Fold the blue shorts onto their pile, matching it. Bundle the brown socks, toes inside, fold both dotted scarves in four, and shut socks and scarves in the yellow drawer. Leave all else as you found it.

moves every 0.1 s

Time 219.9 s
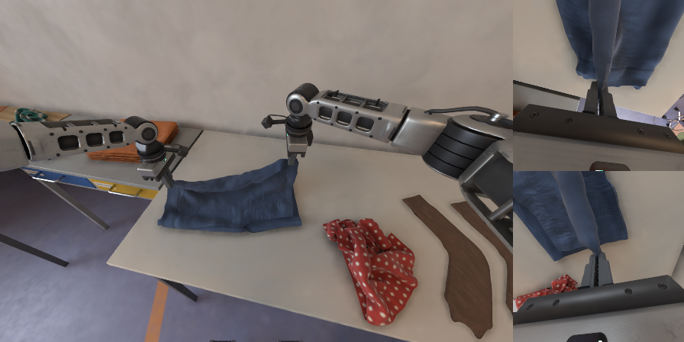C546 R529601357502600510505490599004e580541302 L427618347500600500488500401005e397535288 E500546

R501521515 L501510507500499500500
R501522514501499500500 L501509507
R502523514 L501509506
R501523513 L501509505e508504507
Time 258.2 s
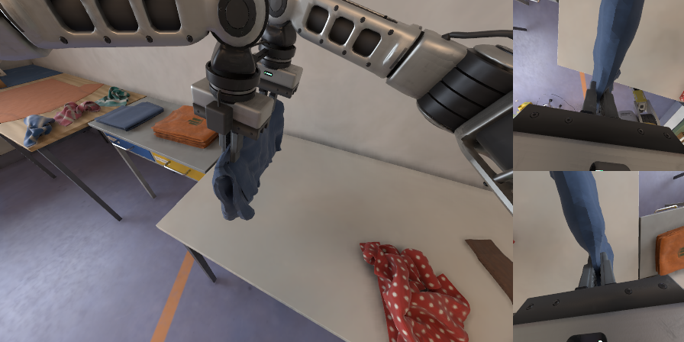C546 R506557351487599506411485543008e569522305 L488557315486599506589515457008e425504299 E500546

hold
hold
hold
hold
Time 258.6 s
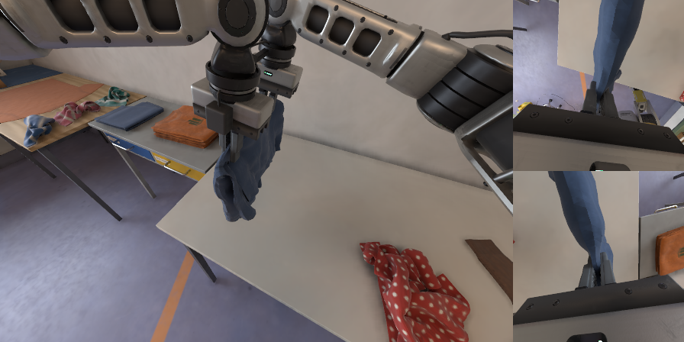C546 R506557351487599506411485543008e569522305 L488557315486599506589515457008e425504299 E500546

hold
hold
hold
hold
hold
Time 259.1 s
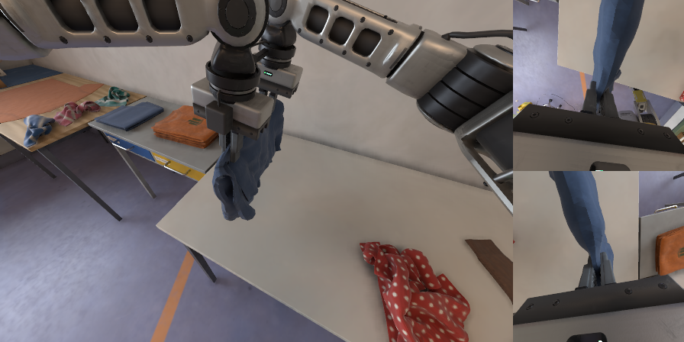C546 R506557351487599506411485543008e569522305 L488557315486599506589515457008e425504299 E500546

B496500500
B485500500
B470500500
B460500500
